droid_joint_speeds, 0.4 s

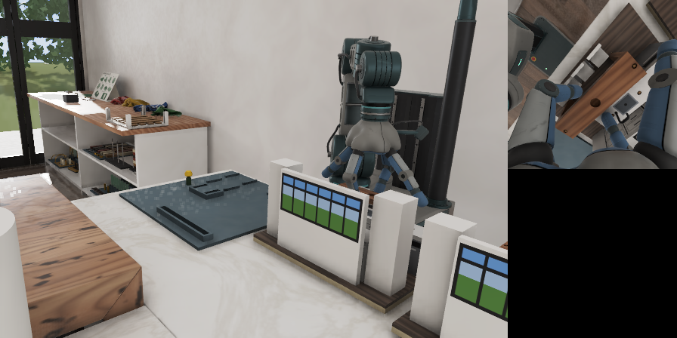R joints -14 -28 -18 119 -5 78 50, 394 215 116, 0 2 -100, 100 -4 0, 53, tips 0 -36 157, 124 0 138, 0 36 157, -123 0 139. Torso joints 595. Base. Camera 1131 688 404, -63 -73 -28, -76 65 3

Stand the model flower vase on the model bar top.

[-0.01, 0.04, 0.00, -0.15, -0.11, 0.16, 0.07, 0.66, 0.000, -0.002, 0.003, 0.000, 0.000, 0.000, 0.000, 0.000, 0.000, -0.002, 0.000, -0.003, 0.000, 0.000, 0.000, 0.000]
